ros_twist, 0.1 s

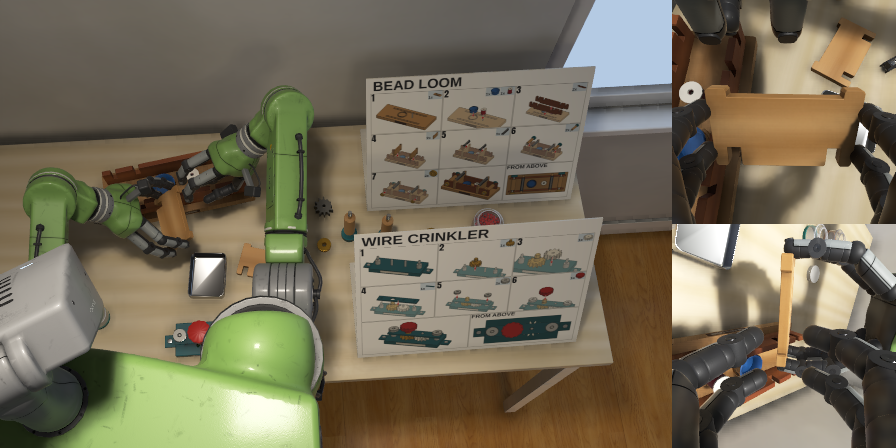R 500 -49 173, -21 71 -68, -23 63 74, 28, tips 19 -22 146, 18 22 146, -18 22 147, -18 -22 146. L 463 12 126, 14 -59 -80, -97 -24 1, 106, tips 18 61 148, 18 -61 148, -18 -61 148, -18 62 148. Base. Camera -103 -269 1469, 37 -2 -93, -6 -100 0

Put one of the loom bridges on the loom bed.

right_twist: {linear: {x: -0.005, y: -0.009, z: 0.001}, angular: {x: 0.04, y: 0.06, z: -0.05}}
right_gripper: {position: 0.028}
right_thumb: {thumb_x: 0.000, thumb_y: 0.000, thumb_z: 0.000}
right_index: {index_x: 0.000, index_y: 0.000, index_z: 0.000}
right_middle: {middle_x: 0.000, middle_y: 0.000, middle_z: 0.000}
right_ring: {ring_x: 0.000, ring_y: 0.000, ring_z: 0.000}
left_twist: {linear: {x: 0.012, y: -0.006, z: 0.008}, angular: {x: 0.00, y: 0.00, z: 0.00}}
left_gripper: {position: 0.091}
left_thumb: {thumb_x: 0.000, thumb_y: 0.000, thumb_z: 0.000}
left_index: {index_x: 0.000, index_y: 0.000, index_z: 0.000}
left_middle: {middle_x: 0.000, middle_y: 0.000, middle_z: 0.000}
left_ring: {ring_x: 0.000, ring_y: 0.000, ring_z: 0.000}
cmd_vel: {linear: {x: 0.000, y: 0.000}, angular: {z: 0.00}}
